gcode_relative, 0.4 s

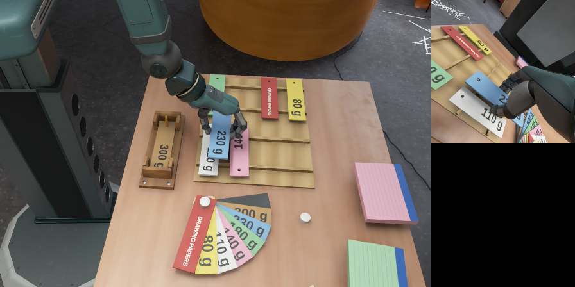R 97 534 906, 1 1 -100, 8 100 1, 39, tips 15 20 124, 21 73 125, 4 73 125. Base. Camera 713 506 1583, -65 2 -76, 2 100 1

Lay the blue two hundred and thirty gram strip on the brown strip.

G91 G1 X-7.1 Y-83.8 Z2.3 A0.0 B0.0 C0.0 S24.3
